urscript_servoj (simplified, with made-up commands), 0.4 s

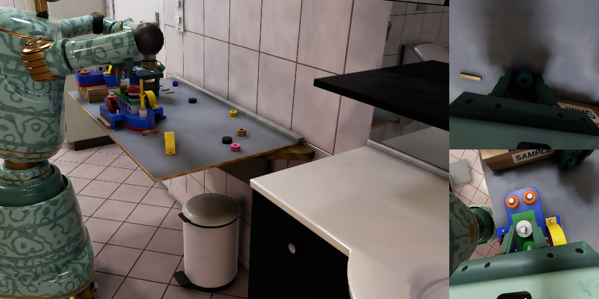R joints 120 25 -93 122 -98 75 -24, 395 18 913, -6 37 -93, 99 15 0, 29. L joints 113 41 -109 100 -114 88 -49, 545 209 788, 0 0 -100, -99 -16 0, 50. Torso joints 180. Base. Camera 100 -1590 1331, 38 83 -40, 91 -40 2
right: servoj([2.0901, 0.4402, -1.6317, 2.1292, -1.7154, 1.3049, -0.4134])
right: rq_move(187)
left: servoj([1.9656, 0.7234, -1.9105, 1.7512, -1.9873, 1.5421, -0.8570])
left: rq_move(139)
set_torso([0.180])
set_base([0.000, 0.000, 0.0000])

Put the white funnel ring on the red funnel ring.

right: servoj([2.0696, 0.4398, -1.6517, 2.1385, -1.7456, 1.2847, -0.3967])
right: rq_move(189)
set_base([0.000, 0.000, -0.0003])
